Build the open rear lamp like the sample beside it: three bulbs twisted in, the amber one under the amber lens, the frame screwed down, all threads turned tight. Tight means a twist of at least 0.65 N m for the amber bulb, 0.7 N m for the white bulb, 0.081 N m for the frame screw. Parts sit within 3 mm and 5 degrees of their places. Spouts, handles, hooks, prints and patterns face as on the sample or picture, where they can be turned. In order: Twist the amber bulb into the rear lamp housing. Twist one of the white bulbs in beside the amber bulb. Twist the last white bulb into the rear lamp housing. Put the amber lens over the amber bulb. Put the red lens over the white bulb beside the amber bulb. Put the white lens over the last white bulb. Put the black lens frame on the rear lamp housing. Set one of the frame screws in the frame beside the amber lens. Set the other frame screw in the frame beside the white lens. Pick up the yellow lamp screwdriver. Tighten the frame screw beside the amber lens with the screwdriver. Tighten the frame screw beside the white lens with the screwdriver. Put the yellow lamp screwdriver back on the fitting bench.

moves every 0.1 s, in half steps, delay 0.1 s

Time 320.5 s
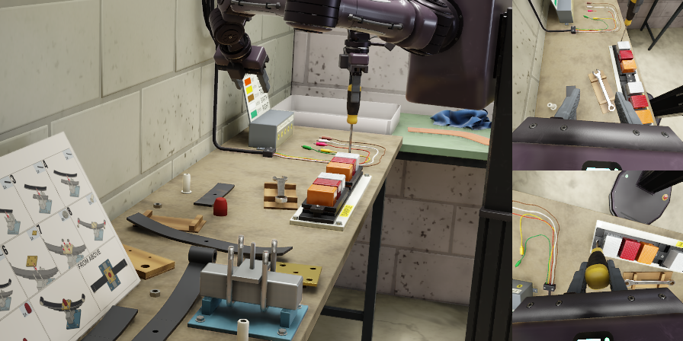C515 R573604820500600500497500400031e636519856 L505586745530571564590501457058e530529637

R504504499500524500500
hold
hold
R504504499500546500500
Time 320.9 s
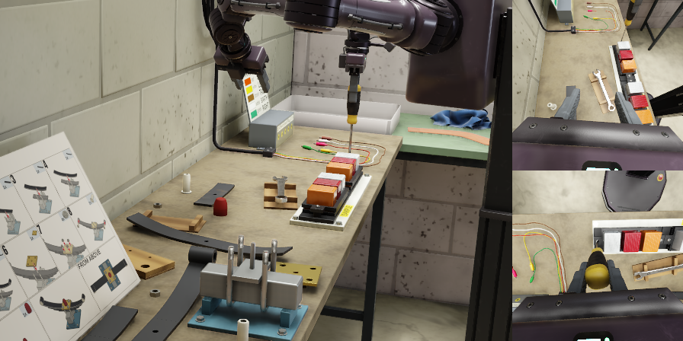C515 R573604820500600500480500402031e636519856 L505586745530571564590501457058e530529637

R504504499500582500500e496502501
R504504499500562500500
R504504501500534500493
hold
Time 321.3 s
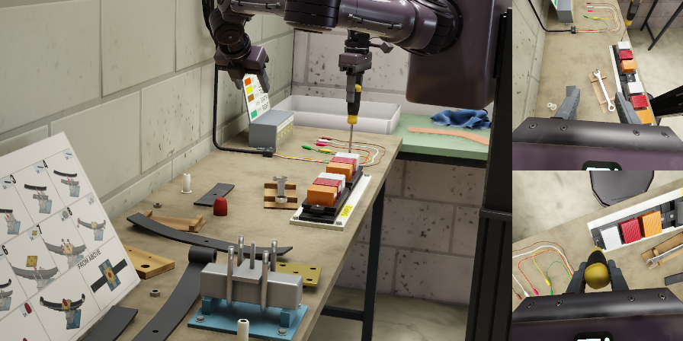C515 R573604820500600501450501414033e635519856 L505586745530571564590501457058e530529637

R502504502
R502504502498518500504
hold
hold
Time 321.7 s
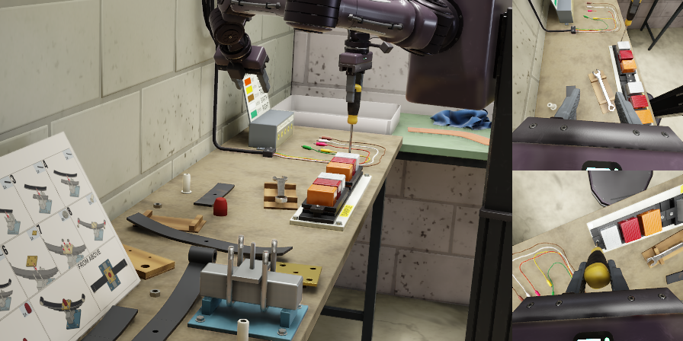C515 R573604820500600501448500415033e635519856 L505586745530571564590501457058e530529637

hold
R504502499500502500500
R504498499500494500500
R504492499500494500500
R502488500
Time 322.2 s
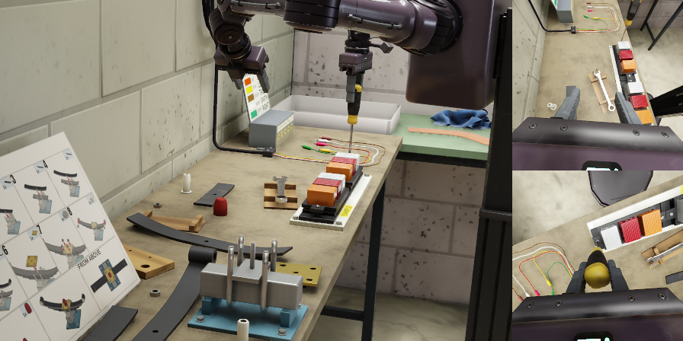C515 R574604820500600501450500414033e636520856 L505586745530571564590500457058e530530637

R502490500
hold
hold
hold
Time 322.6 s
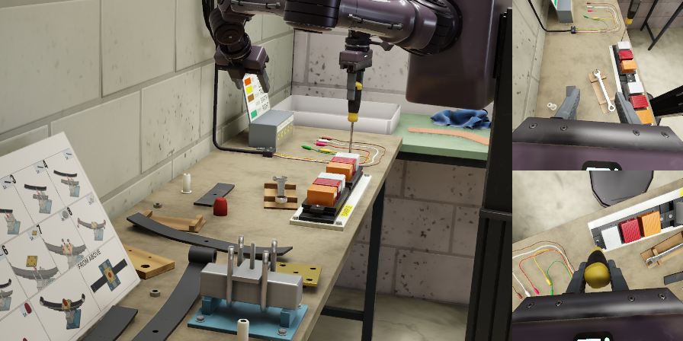C515 R574602821500600500451500413033e636519856 L506586745530571564590501457058e530529637

R502488500e497488496
R502476500e501478494
R504466497e502472491
R504460497e504470489
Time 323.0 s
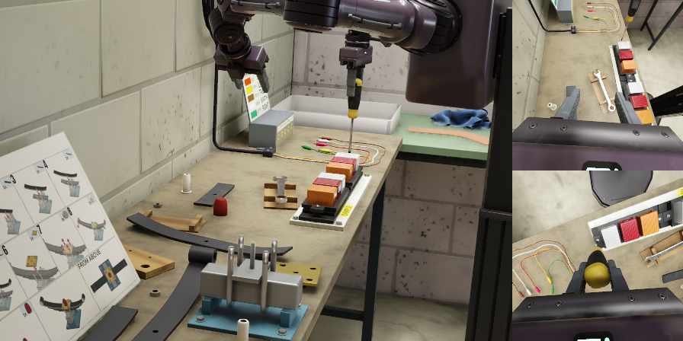C515 R574599821500600500451500413033e637517855 L505586745530571564590500457058e530529637

R502464500e502472489
R502474500500494498500e498478492
R502484500500460498500e497486494
R502494500500424500500e497492496
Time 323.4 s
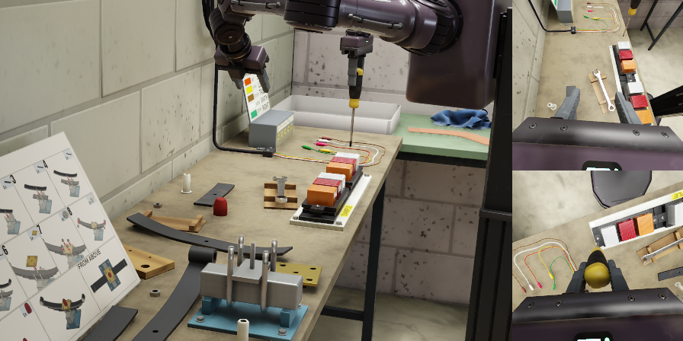C515 R574592820500600500456500410033e638512853 L505586745530571564590501457058e530529637

R502498500500410500500
R504500499500408500500
R504500499500406500500e497494496
R502498500500406500500
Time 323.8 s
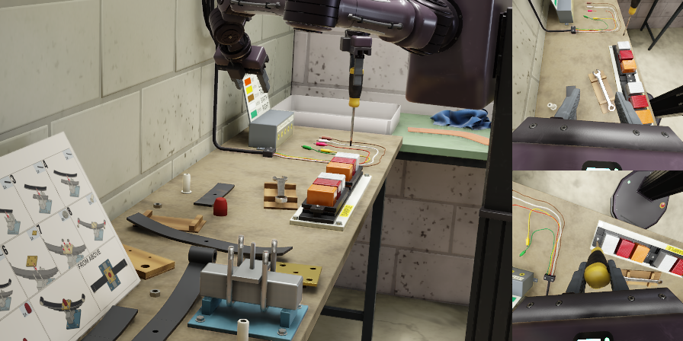C515 R574592821500600500523500403033e638511853 L505586745530571564590501457058e530529637

R502498498500406500500
R502498500500406500500e497492496
R502498500500408500500
R502498500500408500500
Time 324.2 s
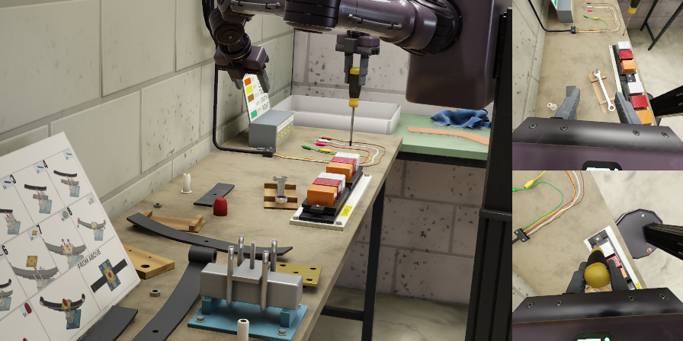C515 R574592821500600500582500442033e639510852 L505586745530571564590500457058e530530637

R504498499500406500500e495492497
R502498500500406500500
R502498500500406500500
R502498498500412500500e495492495
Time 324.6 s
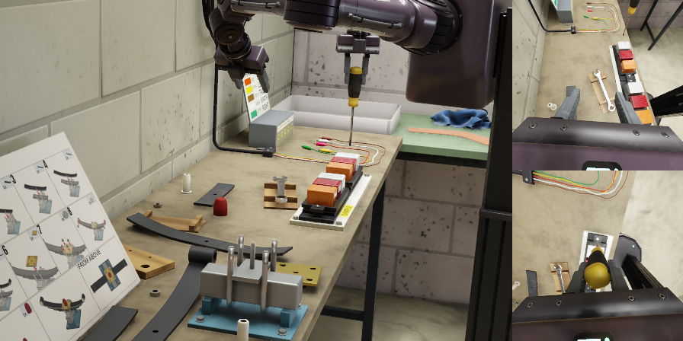C515 R574592821500600500600500510033e639509852 L505586745530571564590501457058e530529637

R495498493496444503500
R487500486494476503500
R472502473489486506500
R458504461484482509500
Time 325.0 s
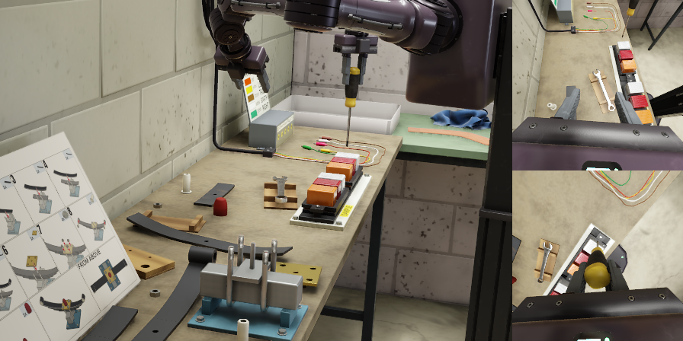C515 R571592818498600497589503545033e638508852 L506586745530571564590501457058e530529637

R444504454480478512500
R437504447478476514500
R436502445479476516500e460522506
R436502445479476518500e461528508
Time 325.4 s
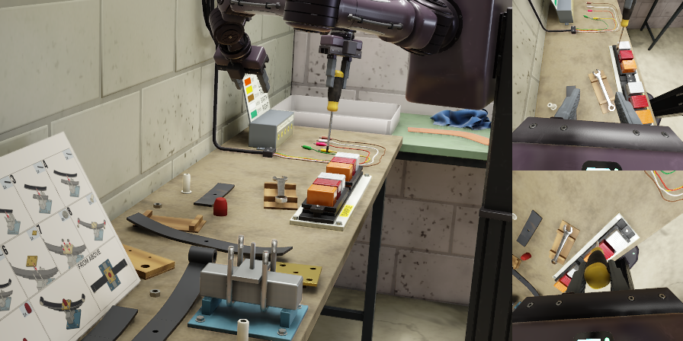C515 R560594809492598483581516556033e632509852 L505586745530571564590501457058e530529637

R436502445478476521500e464520503 L507498507
R438502445478476521500 L511500516
R438502445480476522500 L518502531
R436502445480476522500 L525502544
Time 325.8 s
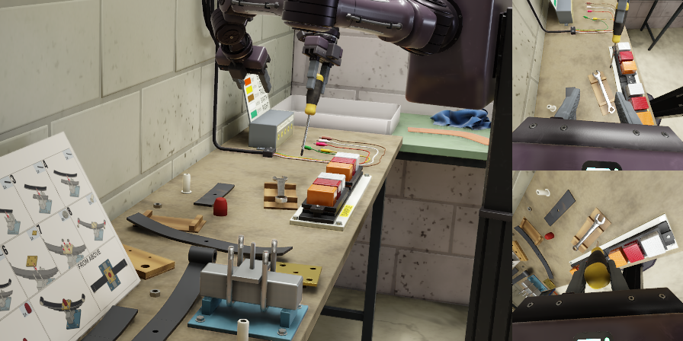C515 R543595796483591463563539567033e624513853 L507586748530571564590500457058e529529638

R434502446480478524500 L531504555e479490537
R437500447482480524500 L534504560e477492539
R444500454484482523500 L532502557500500500500
R453498460486484521500 L528502549
